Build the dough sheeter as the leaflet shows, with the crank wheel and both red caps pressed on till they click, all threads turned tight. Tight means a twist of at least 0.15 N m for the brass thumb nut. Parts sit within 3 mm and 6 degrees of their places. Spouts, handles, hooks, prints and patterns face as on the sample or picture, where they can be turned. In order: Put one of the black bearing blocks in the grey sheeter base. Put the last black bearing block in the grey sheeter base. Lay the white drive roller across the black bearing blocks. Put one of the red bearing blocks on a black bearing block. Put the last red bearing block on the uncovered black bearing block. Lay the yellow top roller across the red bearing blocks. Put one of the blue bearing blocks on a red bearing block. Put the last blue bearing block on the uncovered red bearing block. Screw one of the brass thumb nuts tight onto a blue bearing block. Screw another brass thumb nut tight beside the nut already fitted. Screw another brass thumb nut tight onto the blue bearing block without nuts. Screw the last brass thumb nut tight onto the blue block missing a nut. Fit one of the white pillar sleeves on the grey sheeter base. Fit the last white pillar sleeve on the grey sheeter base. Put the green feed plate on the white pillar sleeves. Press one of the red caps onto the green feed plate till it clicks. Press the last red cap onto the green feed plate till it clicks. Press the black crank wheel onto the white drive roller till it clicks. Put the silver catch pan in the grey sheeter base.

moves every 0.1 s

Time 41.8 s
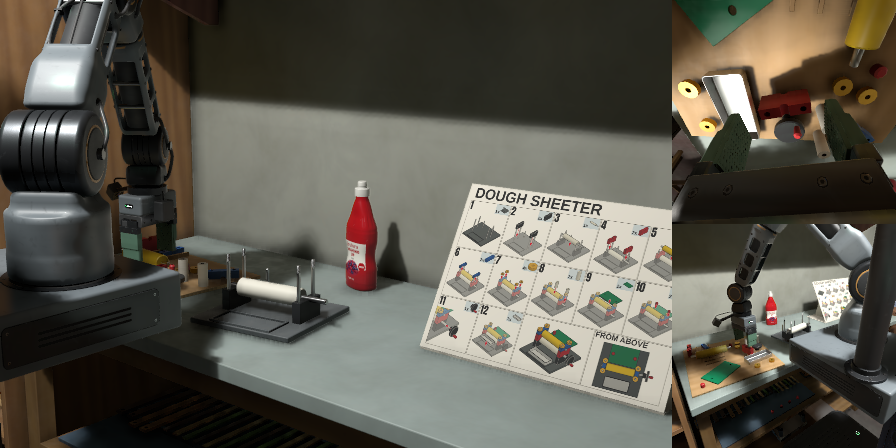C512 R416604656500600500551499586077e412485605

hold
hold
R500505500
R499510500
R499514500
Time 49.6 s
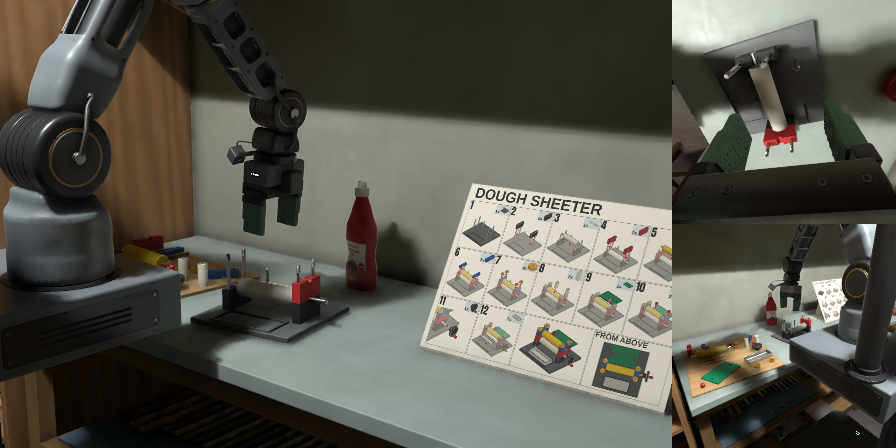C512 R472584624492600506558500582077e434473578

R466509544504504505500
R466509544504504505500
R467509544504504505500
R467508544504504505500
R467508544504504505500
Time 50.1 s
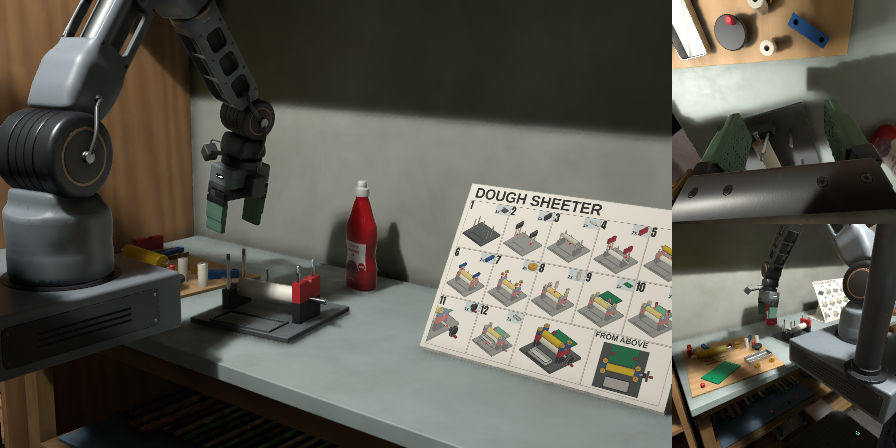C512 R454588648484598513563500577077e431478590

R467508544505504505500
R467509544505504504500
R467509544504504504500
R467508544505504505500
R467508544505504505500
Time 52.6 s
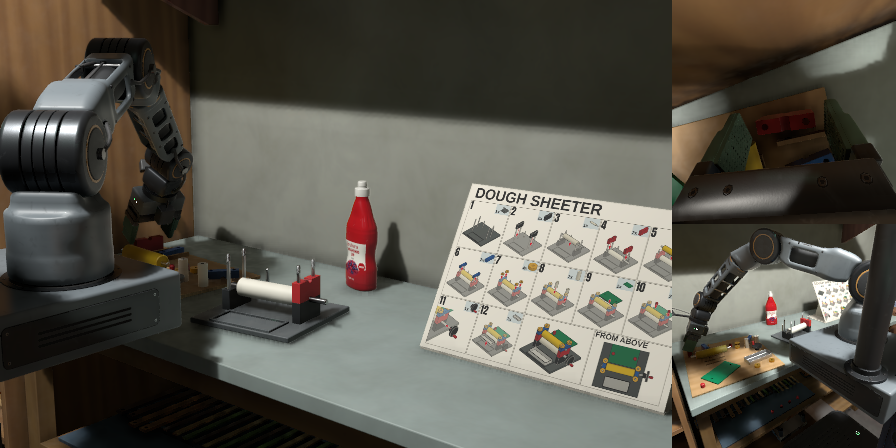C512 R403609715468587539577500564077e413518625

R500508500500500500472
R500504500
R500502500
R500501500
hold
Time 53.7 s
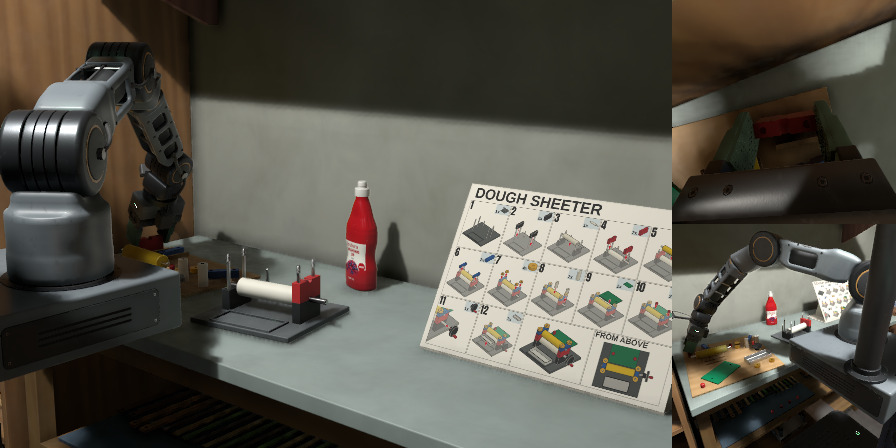C512 R403611715468587539577500564060e413519626

R507477487500498500500
R514474475500497500500
R520477463500496500500
R524484456500495500500
R526487453499494500500
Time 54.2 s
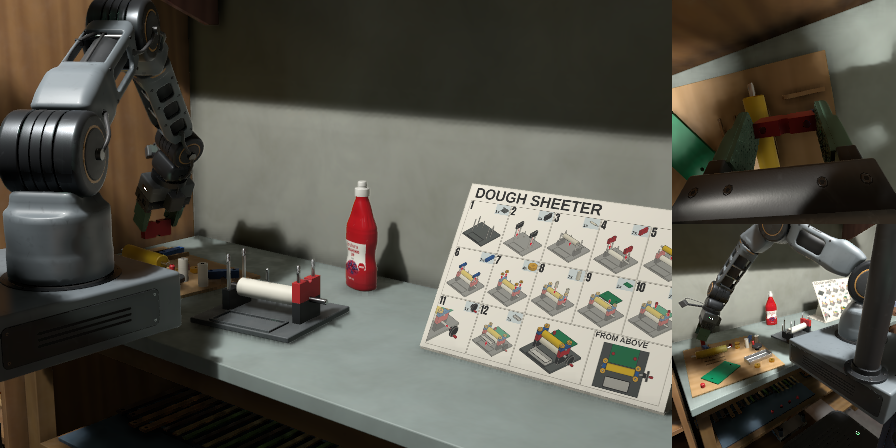C512 R411599700466586538573499568060e418501617

R526488452499494500500
R525488452500495500500
R525488452500495500500
R526487452499494500500
R526487451499494500500
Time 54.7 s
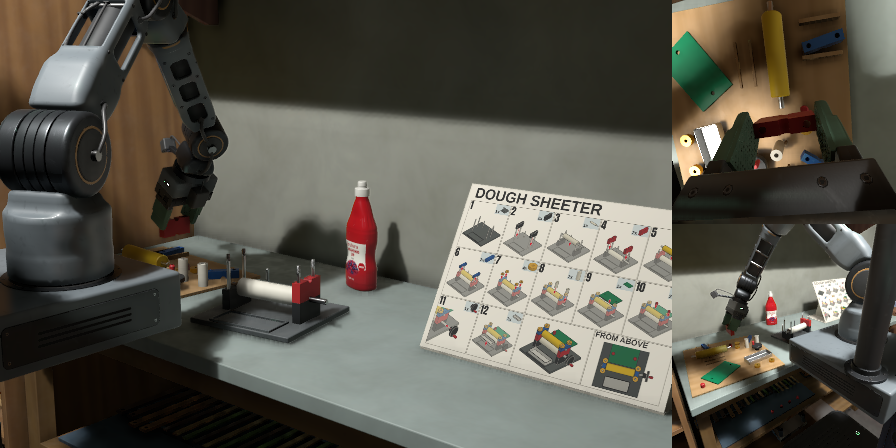C512 R425592675463586534566499575060e425486603

R526488451499494500500
R526488452499495499500
R526488453499495500500
R525488452500494500500
R526488452500494500500
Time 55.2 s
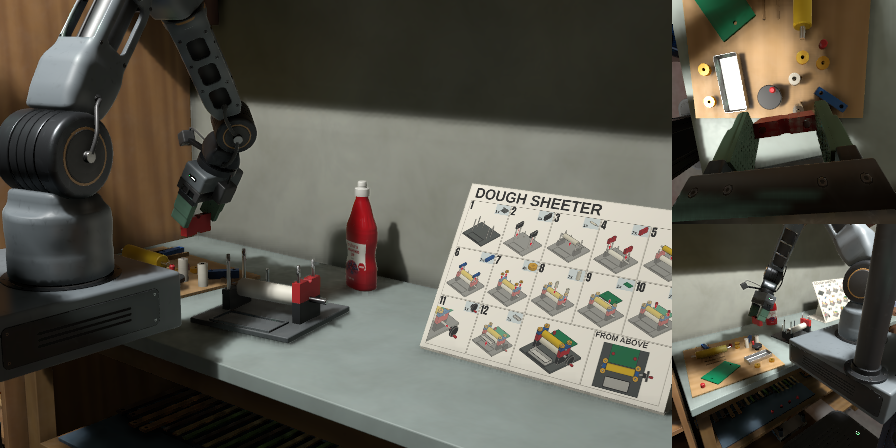C512 R439585649460587530559499581060e430476587

R526488452499494500500
R523491456499495500500
R520495463499496500500
R514500475499497500500
R508503487
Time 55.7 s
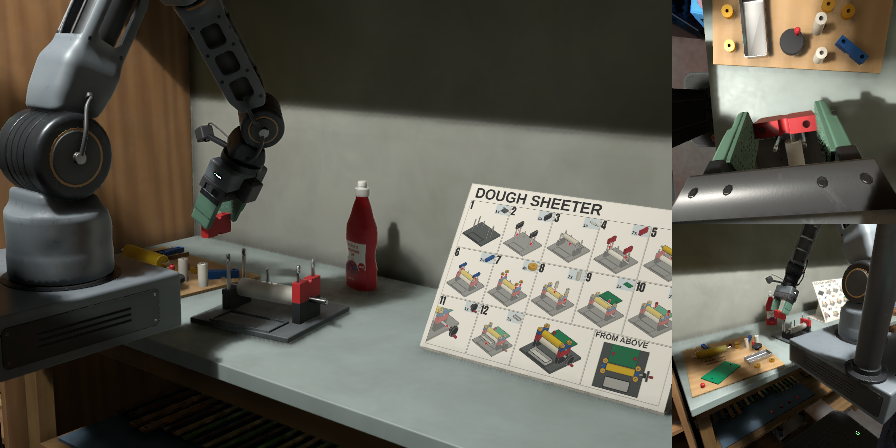C512 R450581628457587526552500585060e433472576

R503504494
hold
hold
hold
R507501496
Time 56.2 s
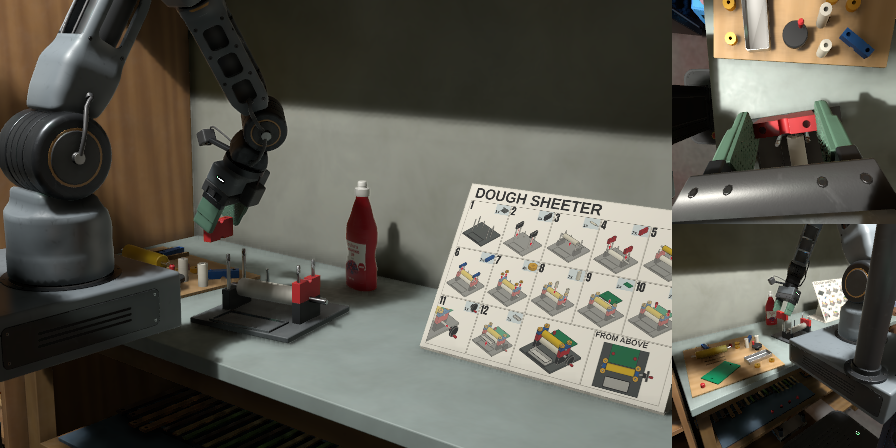C512 R451582626457587525552500586060e434472576

R513502492
R517502490
R517503491
R512507494
R505510497
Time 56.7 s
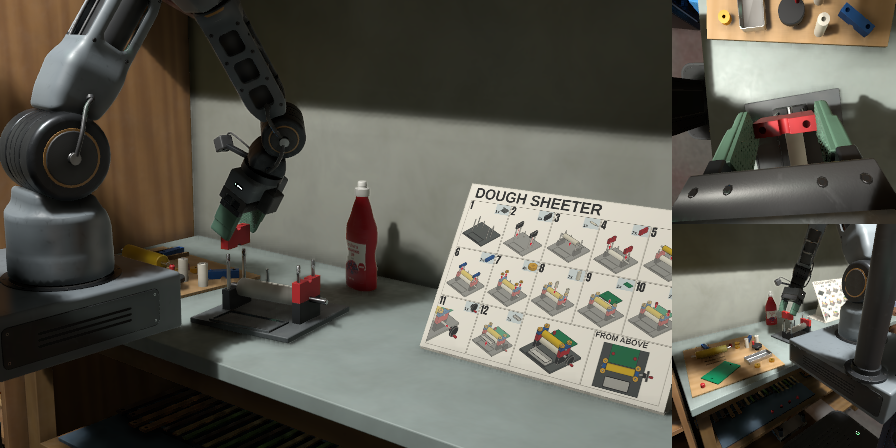C512 R458585622457587525552500586060e438474576

R501511499
R500511500
R500511500
R500510500
R500506500
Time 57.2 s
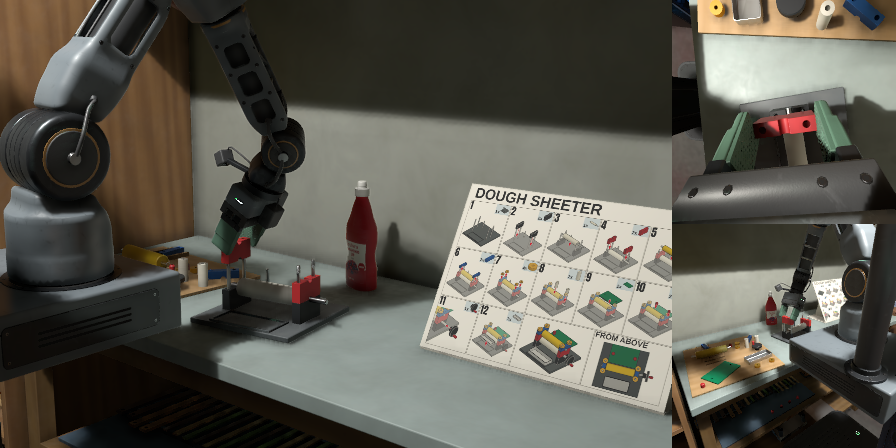C512 R458590622457587525552500586060e442477578

R500502500501500500500
hold
hold
R500506500500500501500
R499514501
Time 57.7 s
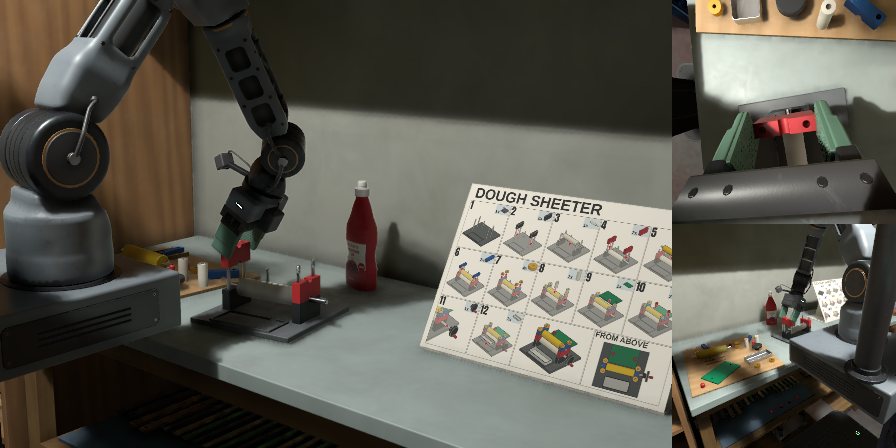C512 R458592622457586526552500586060e443477579

R500520501
R500522500
R500517500
R500510500500500501511
R500505500
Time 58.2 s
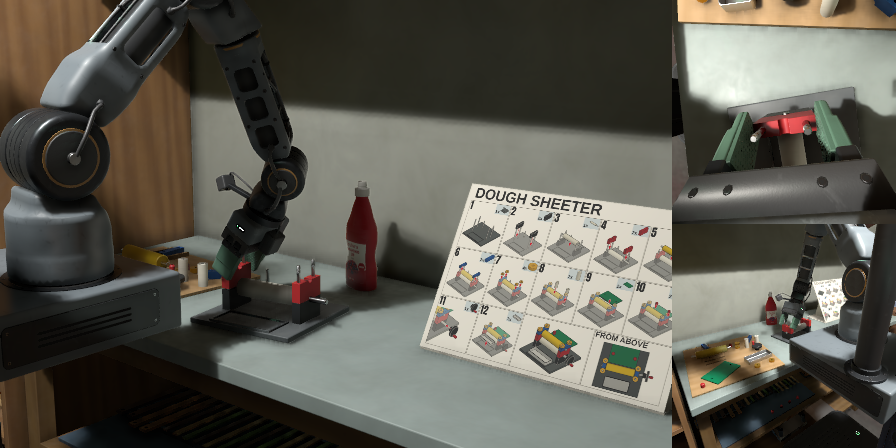C512 R458601622456586526552500586060e448483583

hold
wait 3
R500500500
hold
hold
R500493500
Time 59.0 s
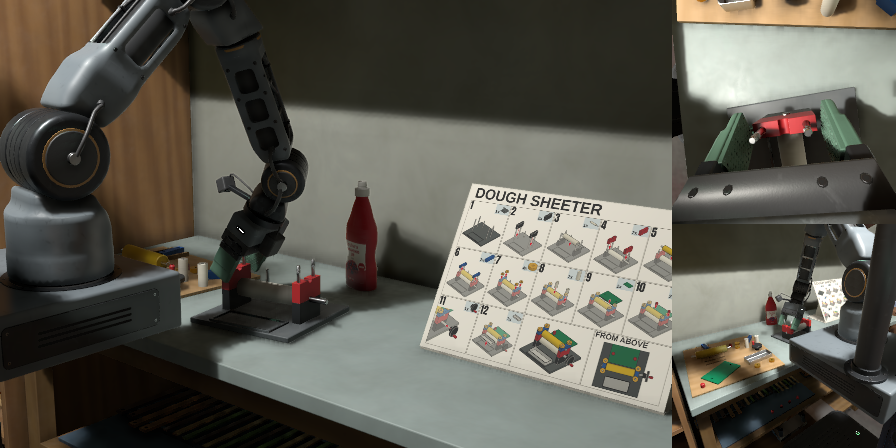C512 R458601622456586526551501586071e448483584

R499485500
R497474503500500499500
R494468508500501498470
R486476518498502496500
R478490529496503495500
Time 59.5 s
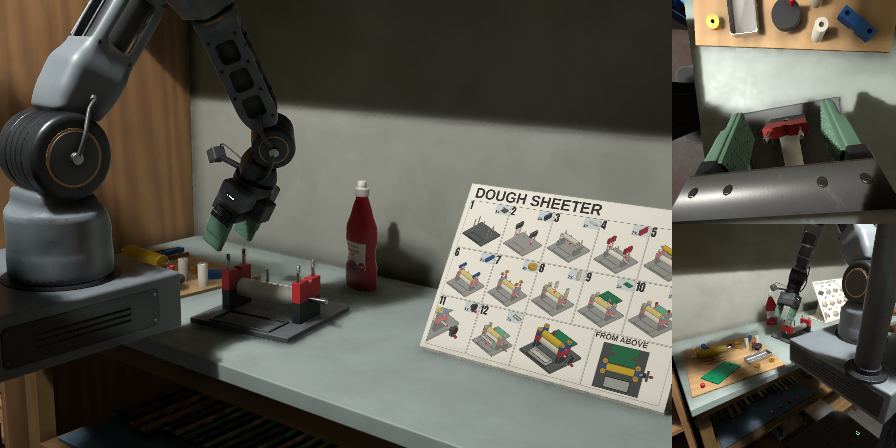C512 R454589628460588525553500585071e439476580

R473501537496503494500
R471507540496504493500
R470510541495504492500
R469511541495504493500
R469510541495504493500
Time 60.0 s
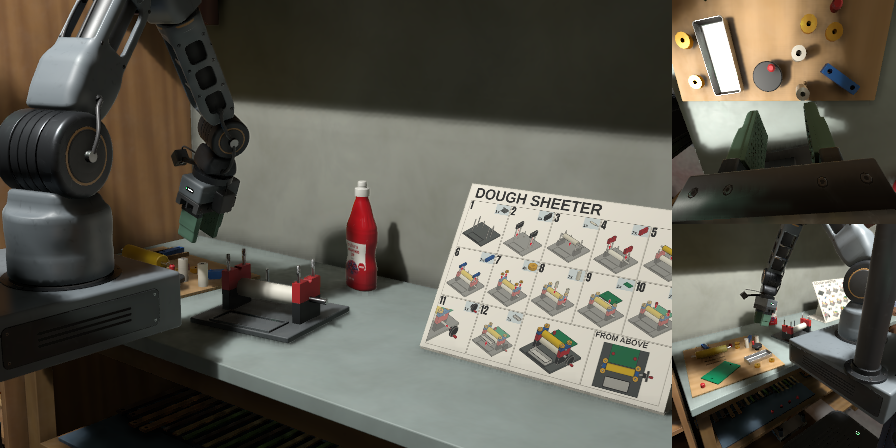C512 R438593650474595519559500581041e429478591

R470510541495504493500
R470510540495504493500
R469510540495505493500
R469510540495505493500
R469510540495504493500
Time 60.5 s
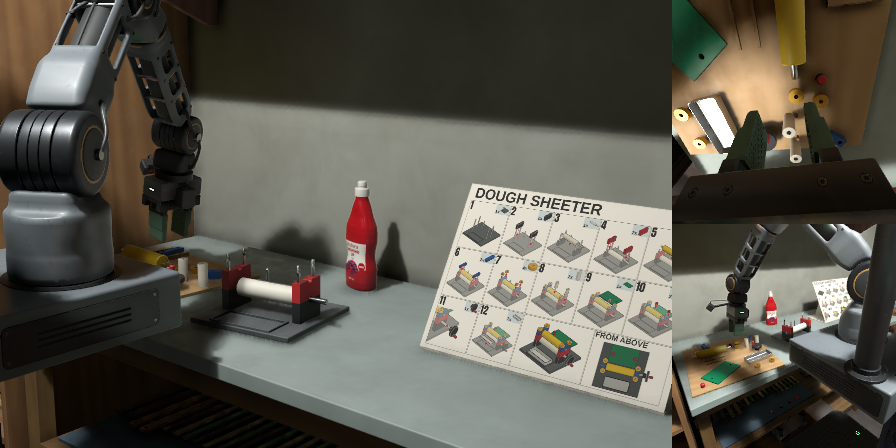C512 R421598672488599510565500576041e418487606

R470510541494504493500
R470510540494504493500
R473511535495504494500
R478512528496504496500
R486511518498502497500
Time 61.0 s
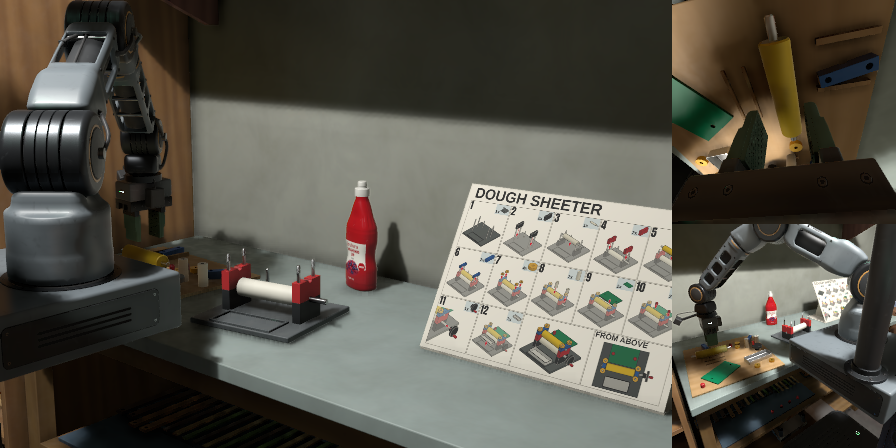C512 R407604690500600501570500571041e407504619

R494508509
R498504503500500500500
R499503501
hold
hold
hold
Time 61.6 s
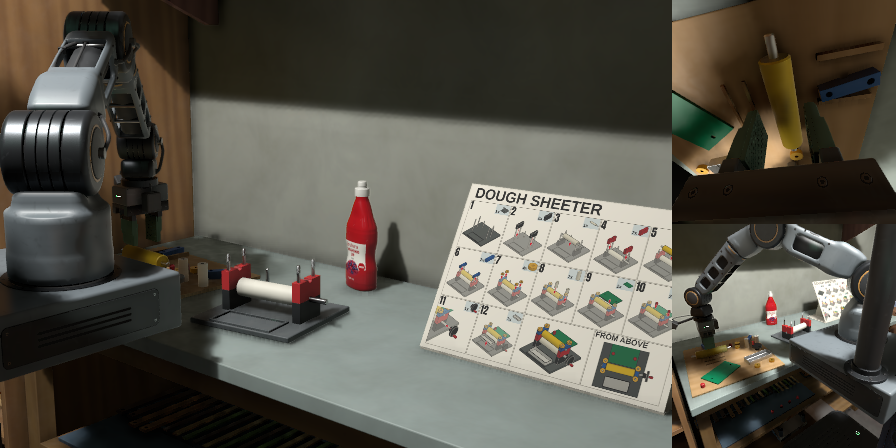C512 R405606691500600500570500571041e406507621

R501505500
R500511500
R500516501
R500518500
R500515500
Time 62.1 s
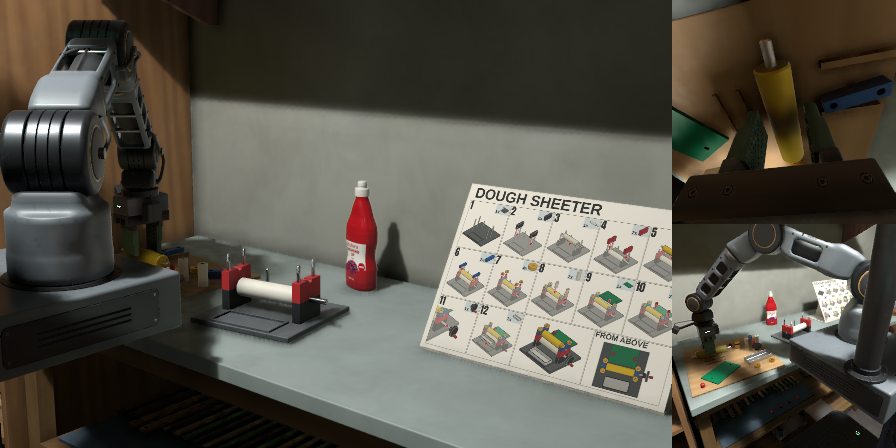C512 R405613692500600500570500571041e406511623

R500509500500500500478
R500504500
R500503500
hold
hold
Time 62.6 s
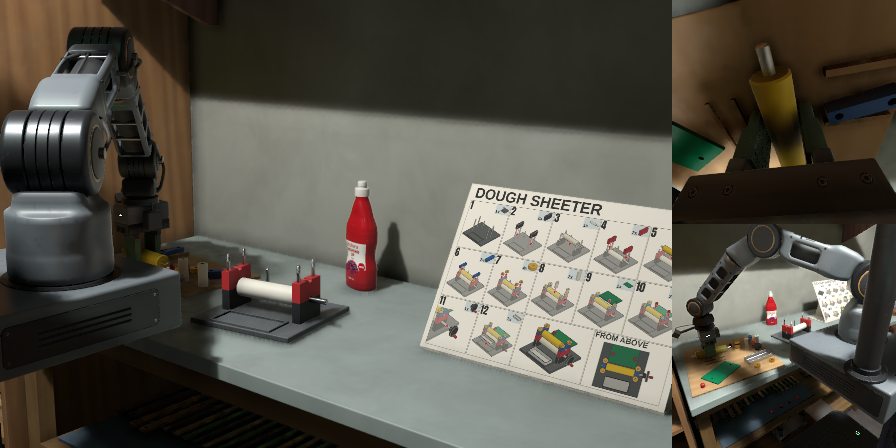C512 R405616692500600500570500571030e406514624

hold
hold
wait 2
R500492500
R501484499
R503472496
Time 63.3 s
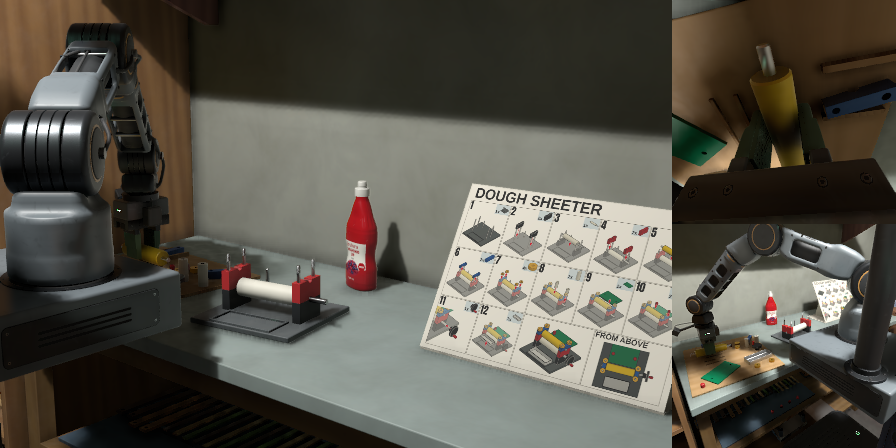C512 R405613692500600500570500571029e406511623

R508464491
R517467480500498500500
R526476470500497500500
R531484464500497500500
R533488461499496500500
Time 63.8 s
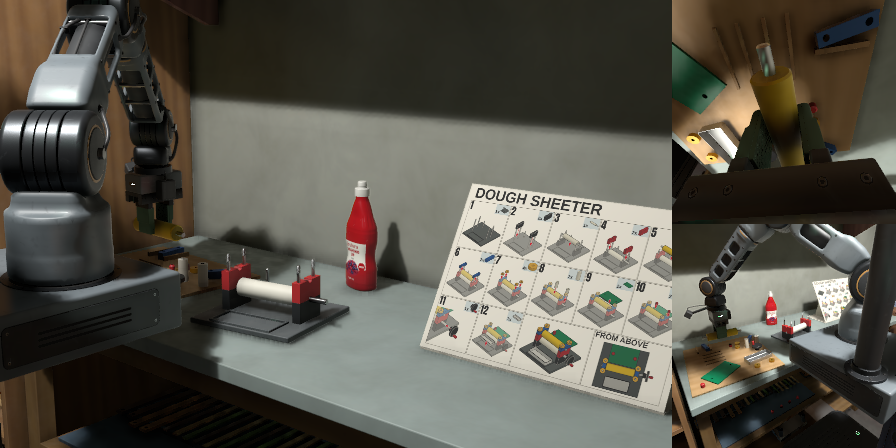C512 R416598680500600501568499573029e411494613

R534490460499496500500
R534490461500497500500
R534490461500497499500
R534490461499496499500
R534490460499496500500
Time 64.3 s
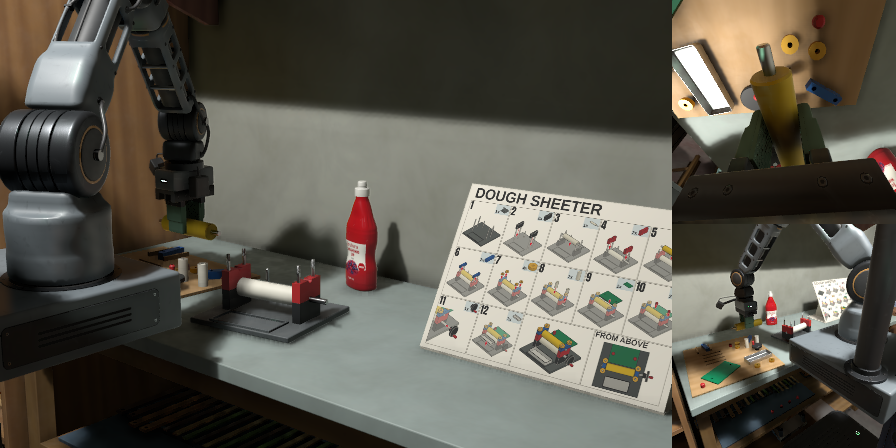C512 R434592658500600501563499578029e419481600

R535490460500496500500
R535490461500497500500
R534490461499497499500
R534490461499496499500
R535490460499496500500
